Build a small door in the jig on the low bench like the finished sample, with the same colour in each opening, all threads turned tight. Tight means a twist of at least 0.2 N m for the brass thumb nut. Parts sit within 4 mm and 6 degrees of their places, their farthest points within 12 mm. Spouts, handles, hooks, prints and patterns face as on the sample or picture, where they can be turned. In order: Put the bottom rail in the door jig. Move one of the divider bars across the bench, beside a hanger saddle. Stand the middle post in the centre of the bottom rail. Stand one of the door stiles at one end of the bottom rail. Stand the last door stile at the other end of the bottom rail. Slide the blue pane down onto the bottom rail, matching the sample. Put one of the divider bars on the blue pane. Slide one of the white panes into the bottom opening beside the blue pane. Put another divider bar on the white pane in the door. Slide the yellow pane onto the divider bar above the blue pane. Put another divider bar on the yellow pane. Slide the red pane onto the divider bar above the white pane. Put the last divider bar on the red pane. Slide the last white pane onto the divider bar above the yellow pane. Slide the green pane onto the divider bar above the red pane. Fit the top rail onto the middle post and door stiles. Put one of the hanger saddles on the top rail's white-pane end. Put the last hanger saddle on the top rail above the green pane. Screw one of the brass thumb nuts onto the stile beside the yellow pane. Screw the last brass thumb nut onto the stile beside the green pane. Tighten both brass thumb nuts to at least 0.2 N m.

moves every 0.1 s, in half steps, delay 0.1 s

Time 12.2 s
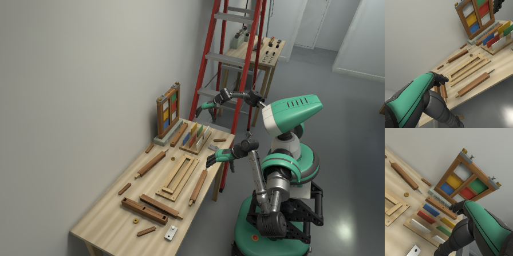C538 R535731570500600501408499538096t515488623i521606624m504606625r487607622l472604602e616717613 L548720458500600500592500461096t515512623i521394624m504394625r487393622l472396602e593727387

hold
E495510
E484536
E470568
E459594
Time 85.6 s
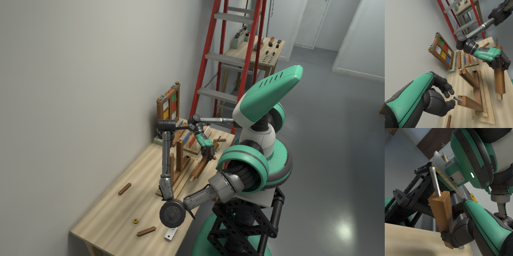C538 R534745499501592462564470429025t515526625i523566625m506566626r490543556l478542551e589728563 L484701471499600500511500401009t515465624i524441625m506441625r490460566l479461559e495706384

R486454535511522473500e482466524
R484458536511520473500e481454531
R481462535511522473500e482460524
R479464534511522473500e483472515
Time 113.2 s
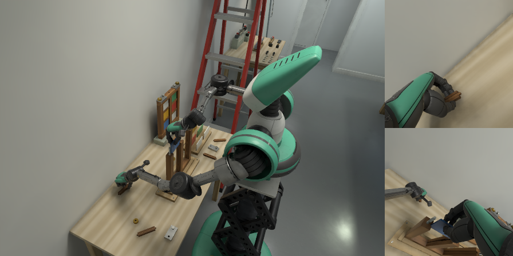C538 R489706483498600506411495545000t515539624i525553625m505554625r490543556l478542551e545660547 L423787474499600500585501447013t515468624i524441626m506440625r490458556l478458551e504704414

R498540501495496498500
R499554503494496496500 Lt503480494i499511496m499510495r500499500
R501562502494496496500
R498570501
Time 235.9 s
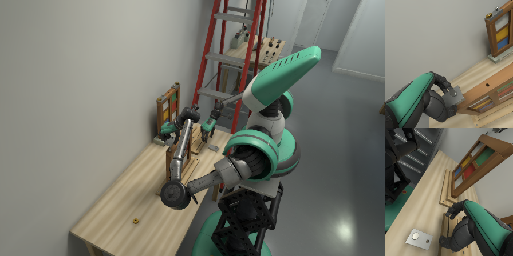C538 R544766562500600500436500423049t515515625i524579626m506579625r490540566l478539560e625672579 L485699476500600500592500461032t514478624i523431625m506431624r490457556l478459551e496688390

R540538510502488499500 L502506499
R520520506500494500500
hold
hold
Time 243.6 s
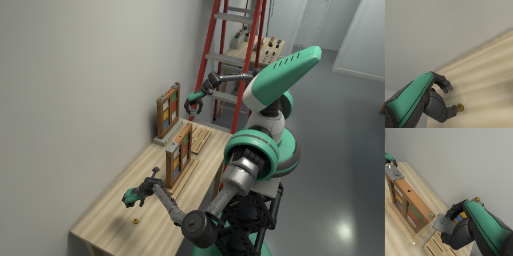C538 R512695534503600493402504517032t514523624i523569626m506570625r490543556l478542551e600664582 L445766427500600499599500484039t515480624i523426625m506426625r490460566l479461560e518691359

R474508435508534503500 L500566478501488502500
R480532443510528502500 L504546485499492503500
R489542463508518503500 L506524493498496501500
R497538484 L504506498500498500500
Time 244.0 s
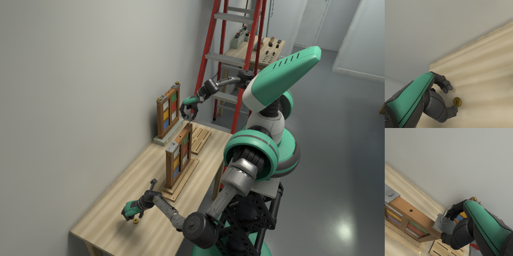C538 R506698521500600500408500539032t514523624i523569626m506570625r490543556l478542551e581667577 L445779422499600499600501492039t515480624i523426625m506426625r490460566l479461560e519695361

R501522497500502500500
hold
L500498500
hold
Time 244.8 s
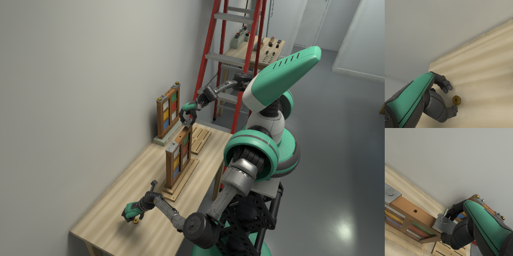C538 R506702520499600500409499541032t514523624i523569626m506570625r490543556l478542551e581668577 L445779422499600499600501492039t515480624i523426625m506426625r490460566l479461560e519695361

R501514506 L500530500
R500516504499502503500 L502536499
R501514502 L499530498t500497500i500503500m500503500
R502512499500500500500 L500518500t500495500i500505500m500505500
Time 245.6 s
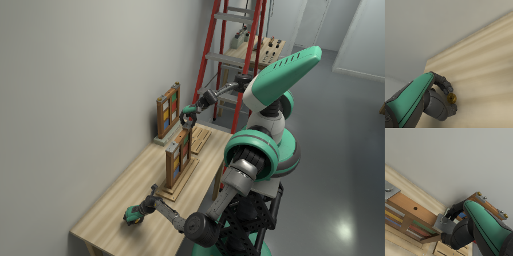C538 R506707521498600499409499542032t514523624i523569626m506570625r490543556l478542551e583670577 L445787422499600499600501492029t515476624i523432626m506432625r490460566l479461560e520699364

Lt500495500i500505500m500505500
Lt500495500i500506500m500505500
Lt500494500i500506500m500505500
Lt500498500i500506500m500503500
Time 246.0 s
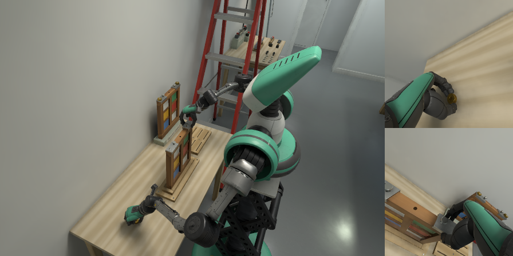C538 R506707521498600499409499542032t514523624i523569626m506570625r490543556l478542551e583671577 L445787422499600499600500492021t515474625i524439626m507438626r490460566l479461560e520699364

Lt501491498i499503499m500503499r500500499l500500499
Lt501483495i499506497m499506497r500500497l500500497
Lt502476492i498508496m499508495l501500497
R500500500 Lr500500497
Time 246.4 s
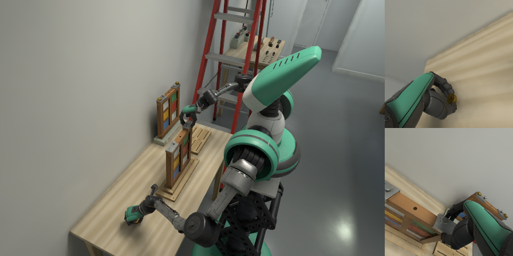C538 R506707521498600499409499542032t514523624i523569626m506570625r490543556l478542551e583671577 L445787422499600499600500492019t515473625i524439626m506439625r490460564l479461558e520699364

R499506498 Lt502478493i498511496m500510496r500500497l501499498
R499512498 Lt502479494l500500498
R500514500498500501500 Lr500500497l500500498
R500514500t501515497i500491498m499493498 Lr500500497l500500498
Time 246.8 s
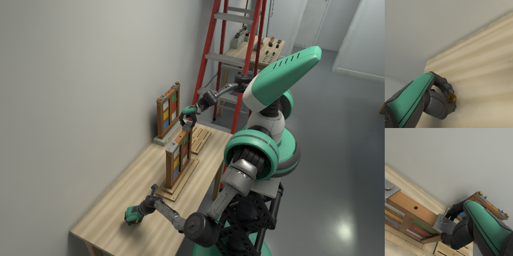C538 R506709521498600499409499542032t514523624i523569626m506570625r490543556l478542551e584672577 L445787422499600500600501492018t515472624i524439625m506439625r491460561l479460555e520699364

Rt500505499i500497499m500497499
Rt500499500i500501500m500501500 Lr500499497l500499498
Rt500499500i499502500
Rt500499500i499502500m500502500
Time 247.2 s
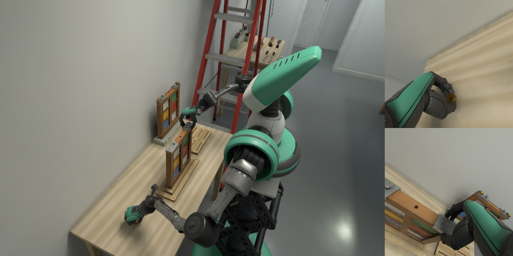C538 R506710521498600499409499542035t514521624i524571626m506571625r490543556l478542551e584672577 L445787422499600499600501492018t515472624i524439625m506439625r491459558l479460553e520699364

Rt500498500i500502500m500502500 Lr499499499l500499499
Rt500495500i500507500m500506500r500499501l500499501 L500502500498500501500
Rt501494500m500506500r500497503l500500503
Rt501496500r500498506l501498505 Lr500499499l500499499
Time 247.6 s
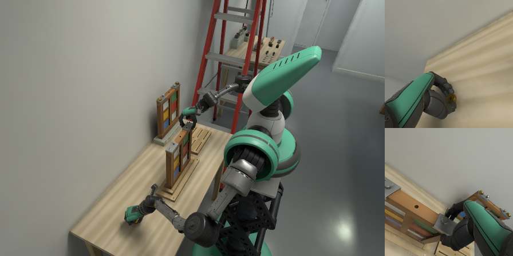C538 R506710521498600499409499542042t514518624i523575626m506575625r490542556l478541552e584672577 L445787422499600499600501492018t515472624i524439625m506439625r490458557l478459552e520699364

Rr500499504l500499503
Rr500500503l501498505
Rr500500502
Rl501499503
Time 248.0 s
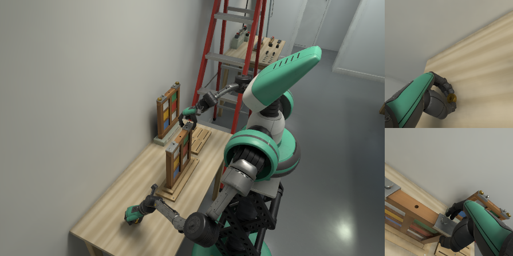C538 R506710521498600499409499542048t515515624i523578626m506578625r490540562l479539558e584672577 L445787422499600499600501492018t515472624i524439625m506439625r490458556l478458551e520699364

Rr500500502l500500502
Rr500500502
R498496501r500500502 L500498500
R497478499r500500502e497486504 L502480499500498500500
R498460501497498499500t500503500i500497499m500498500e496478502 L503456505501496497500
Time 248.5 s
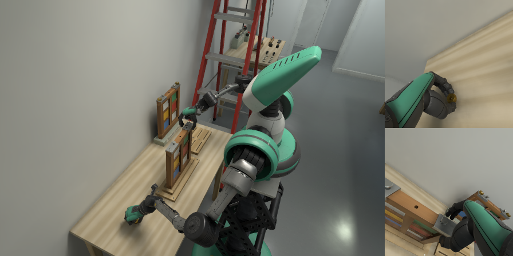C538 R506708521498600499409499542048t515515624i523578626m506578625r490540565l478539560e584671577 L445785422499600499600501493018t515472624i524439625m506439625r490458556l478458551e520698363

R494452507495490498500t500505500i500495499m500496500e507478506 L508432521501490488500
R489454519493482499500i500495500m500496500e523480511 L517420536499482478500
R484468527491474500500i500499500m500499500 L524412546499478474500
R479484534489468501500t501509499i500496500m500496500r500500498l501500498 L526408550500480476500
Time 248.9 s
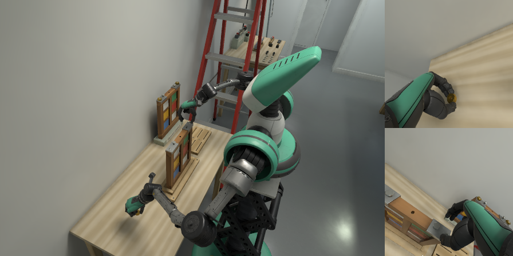C538 R504700523499600495406501533040t515519624i523574625m506575625r490540566l478539560e586667578 L448772427510600499600490503018t515472624i524439625m506439625r490458556l478458551e517695363

R474506539491466500500t500502500i500499500m500499500r500500501l501500500 L527406547499480479500
R472528540493466499500t501508498i500495499m500495499r500500499l500500498 L528404544500480482500e473490522
R470550541493464499500t499496500i500501500m500501500r500500501l500500501 L529404544501482484500
R469566541494464501500 L529406544500484487500
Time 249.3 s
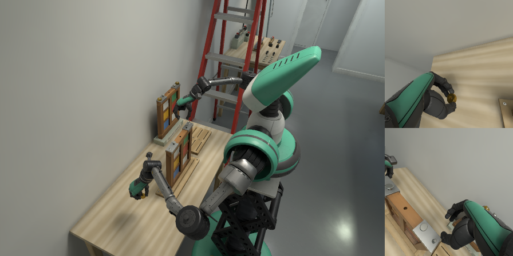C538 R499703531503599488400503508031t516525623i523571625m506572624r490540565l479539559e592668580 L454751437523597503596477518018t514472624i524439625m506439625r490458556l478458551e512693367

R469580541496466500500m500502501 L531406543501484488500
R470590539497466499500t500498501 L533406542501484493500t503479493m499511495r500499500
R472594533500468500500 L535404541500486496500
R474594530501470502500 L536406543500486496500e466484540
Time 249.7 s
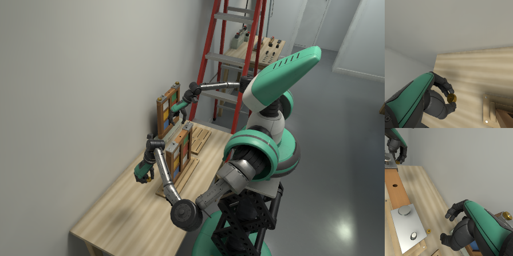C538 R492720540507599486402505482038t515520624i523573625m506573625r490540566l479539560e592674579 L461731447528596507591471528017t515472624i524439625m506439625r490457556l478458551e507693373

R476596525504470503500 L538406544499486498500e459462539
R478598519504468503500 L541406545499484503500e454446539
R480598514504468503500 L545408547498486505500e450414535
R482600509504468505500 L547414548495486509500e450384535
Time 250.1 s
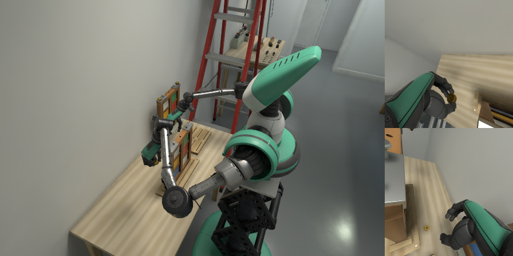C538 R486744546509599490410504457037t515521625i523573625m506573625r490540566l479539560e584684574 L471709458526596510588473539017t515471624i524439625m506439625r490457556l478458551e496680383

R486598502505466506500 L551424551492484517500e457366545
R492596493505466506500 L555442551489484523500e468368559
R497586484504466509500 L550470545486486527500e481388573
R501576473505466511500 L539496535486490527500e491416566
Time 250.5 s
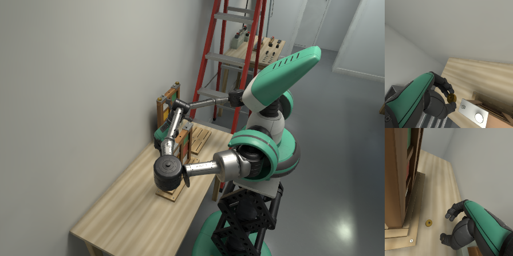C538 R484763545508600495421503438037t515521625i523573625m506573625r490540566l479539560e578691568 L480698467511599506586487550017t515471624i524439625m506439625r490457556l478458551e490659391

R505564464507466510500 L523516520491494518500e498448547
R508554461506468508500 L511526508495492509500e501468530
R506538466504476509500 L505518502497470504500e504462536
R506526475503484505500 L502506499498444501500e507452543
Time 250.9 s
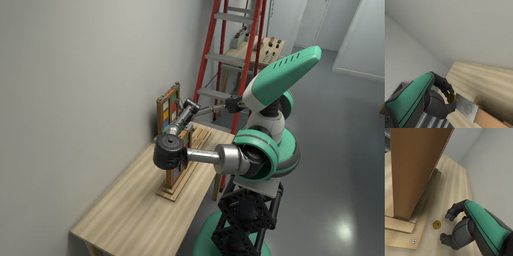C538 R485776538502600500439501421037t515521625i523573625m506573625r490540566l479539560e574698561 L484702471499600500582501557017t515471624i524439625m506439625r490457556l478458551e489646403

R503512488502490504500 L500498500500432500500e511450548
R503506496 L501498502500434500500e513456542
L501498502500458500500
hold
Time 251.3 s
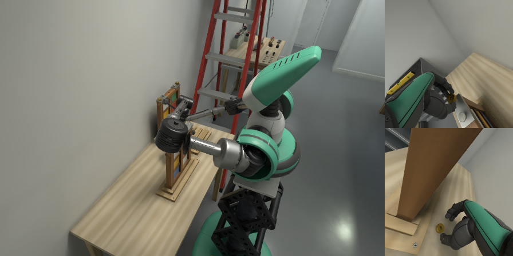C538 R485779536499600501444500417037t515521625i523573625m506573625r490540566l479539560e573699559 L484702471499600499547501588017t515471624i524439625m506439625r490457556l478458551e491636412

L501498497
hold
hold
hold
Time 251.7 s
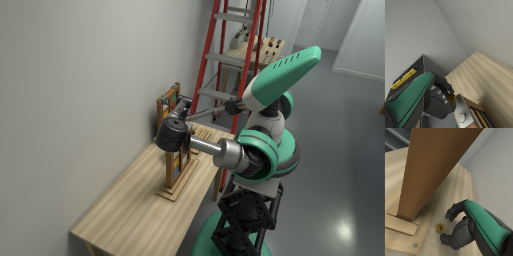C538 R485779536499600501443500418037t515521625i523573625m506573625r490540566l479539560e573700559 L484701471499600500545501589017t515471624i524439625m506439625r490457556l478458551e491636413

hold
R501514497 L498500501e504490503
R503530496500502500500 L499500503e507480506
R503536496 L499504503e506484508
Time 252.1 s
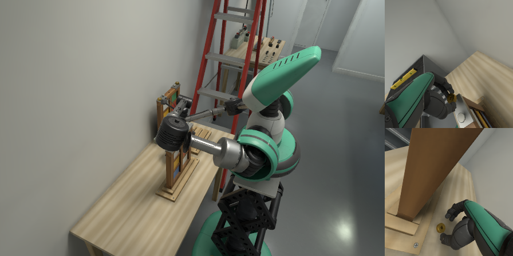C538 R485781536499600501443500418037t515521625i523573625m506573625r490540566l479539560e573700559 L484702471499600500546501589017t515471624i524439625m506439625r490457556l478458551e491635414

R502532499t500504500i500498500m500497500 L501510502e504488505
R500520500t500506500i500496500m500495500 L500514500e504490505
Rm500495500 L500514500e504490505
Rt500505500i500496500m500495500
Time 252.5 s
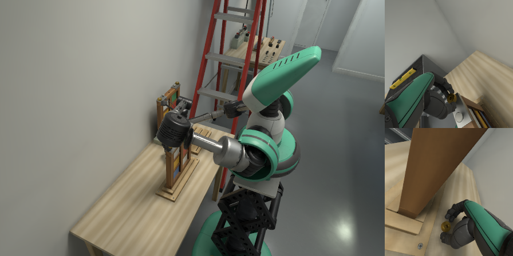C538 R485787536499600501443500418032t515523625i523570625m506570625r490540566l479539560e572703555 L484704471499600500546501589017t515471624i524439625m506439625r490457556l478458551e493632415

Rt500505500i500496500m500495500 L500500500
Rt500505500m500495500
Rt500506500i500496501m500495500
Rt500503500i500496501m500495500
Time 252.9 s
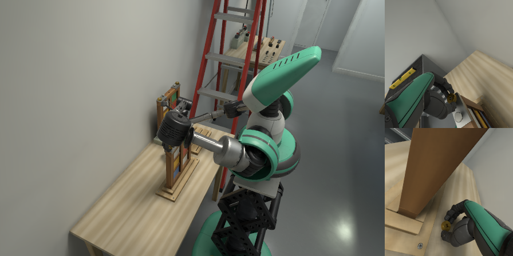C538 R485787536499600501443501418023t515527625i523566625m506565626r490540566l479539560e572703555 L484705471499600500546501589017t515471624i524439625m506439625r490457556l478458551e493631416

Rt500501499i500495500m500500499
Rt500504499i500498499m500498499
Rt501512497i500496498m500495498r500500499l500500499
Rt501520494i499493497m500491497r500500497l500500497
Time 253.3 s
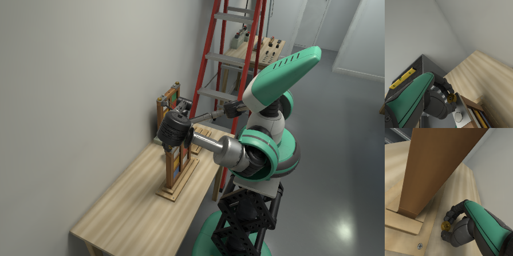C538 R485787536499600501443500418021t515527625i524563626m506563625r490540566l479539560e572703555 L484705471499600500546501589017t515471624i524439625m506439625r490457556l478458551e493631416

Rt502525492i499490497m499489496l501500497
R500498500t502523493r500500497 Lt502480494i498512496
R500480500i498489497r500500497l501501498
R500458500500498500500t502521493l500500498
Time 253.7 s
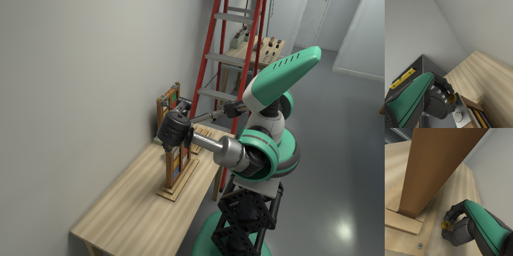C538 R486786536499600501443501418017t515531624i525564626m505562625r490540563l479539557e572703555 L484705471499600500546501589017t515471624i524439625m506439625r490457556l478458551e493631416

R498432501500490500500i498488496r500500497l500500498
R501414502502482499500t502518495i498489497m500492497r500500497l500500498
R501404502503480501500t502516495i498490497m501493497l500501498e502456532
R504402500500480500500t502518495i498489497m501492497r500501497l500501498e504456531
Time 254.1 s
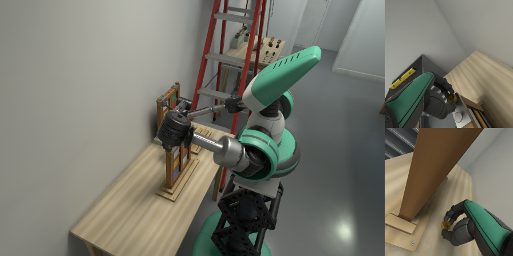C538 R485771536499600502450501413018t515530625i524564626m505562625r490540559l479540554e574698561 L484705471499600500546501589017t515472624i524439625m506439625r490457556l478458551e493631416

R509400500500482500500t502520493i498488496m500491496l500501498e505460529
R513400498500482500500t502521493e508462527
R514398496500484500500r499501499l500501499
R515400495499484498500l500501499
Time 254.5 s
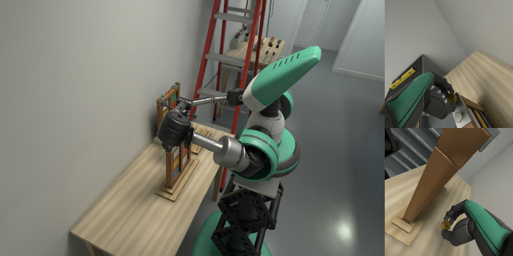C538 R488749536498600503463502407017t515530625i524564626m506562625r491541557l479541552e575689568 L484705471499600500546501589017t515472624i524439625m506440625r490457556l478458551e493631416

R517400494499484498500
R519400493500484500500i498488496r500502499
R522402494500484500500
R523402493499484498500e502462513
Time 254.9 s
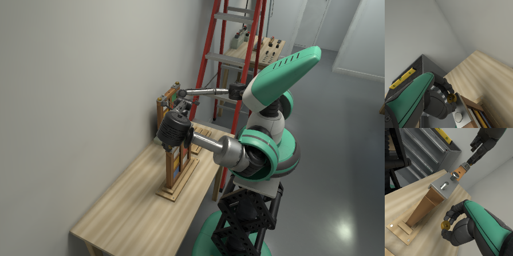C538 R492725534497600502475502403017t515530625i524564626m506562625r490543556l478542551e577680572 L484705471499600500546501589017t515472624i524439625m506440625r490457556l478458551e493631416

R526404490499484498500e499460512
R529404486499482498500
R536410483499478498500
R543418479499474498500
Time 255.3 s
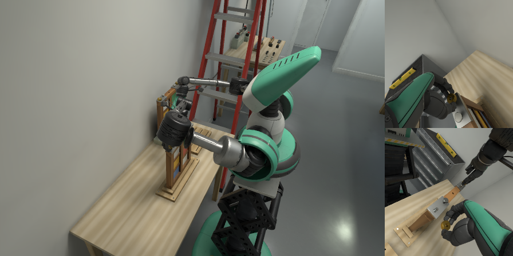C538 R499705531498600502489502401017t515530625i524564626m506562625r490543556l478542551e577672574 L484705471499600500546501589017t515472624i524439625m506440625r490457556l478458551e493631416

R546448476498472496500
R546482476498472496500
R533510482498480496500
R519524489499482498500
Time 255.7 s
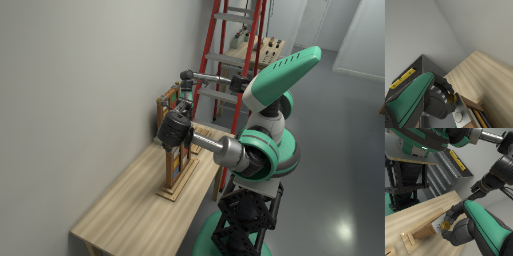C538 R507698526499600501507501400017t515530625i524564626m506562625r490543556l478542551e578671575 L484705471499600500546501589017t515472624i524439625m506440625r490457556l478458551e493631416

R506518495499452498500e468500484
R501506497499416498500e433492465
R498500496500396500500e423470459
R498500496500392500500e431440462
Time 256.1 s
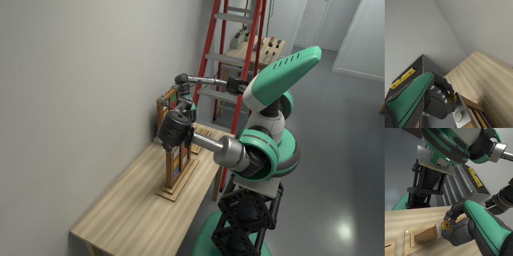C538 R509702526499600500549500413017t515530625i524564626m506562625r490543556l478542551e571671572 L484705471499600500546501589017t515472624i524439625m506440625r490457556l478458551e493631416

R499498498500392500500e440420462
R502496499500394500500e450410460
R502496499500394500500e461402459
R501498502502400499500e473406457
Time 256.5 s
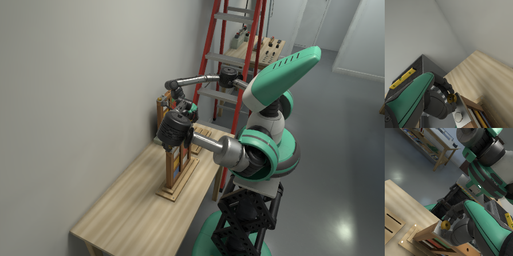C538 R509701525499600500597501475017t515530625i524564626m506562625r490543556l478542551e559656563 L484705471499600500546501589017t515472624i524439625m506440625r490457556l478458551e493631416

R501500502502438499500
R500498500500478500500
hold
hold
